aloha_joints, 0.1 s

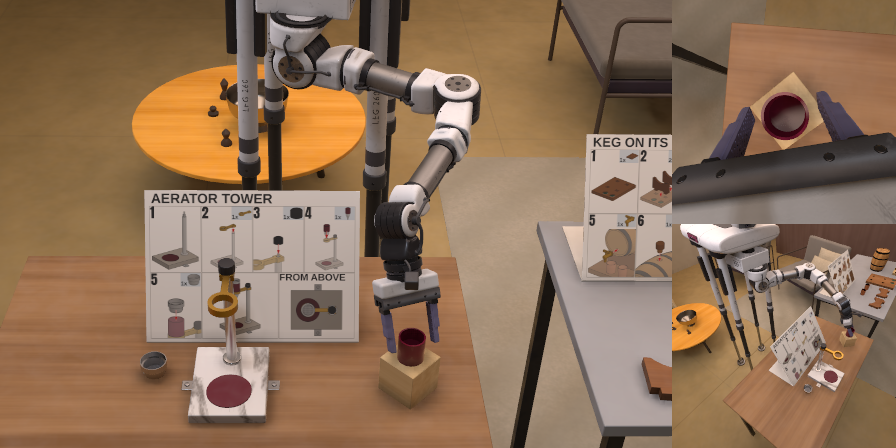R joints -76 90 100 95 113 63 -55, 794 312 125, 39 22 -89, 49 -87 0, 74. Torso joints 669. Base. Camera 2090 357 1314, -80 -12 -59, -16 99 2
[-1.332, 1.576, 1.740, 1.658, 1.969, 1.108, -0.962, 0.67, 0.669, 0.000, 0.000, 0.000]

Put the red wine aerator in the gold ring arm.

[-1.328, 1.554, 1.761, 1.649, 1.996, 1.089, -0.970, 0.67, 0.669, 0.000, 0.000, 0.000]
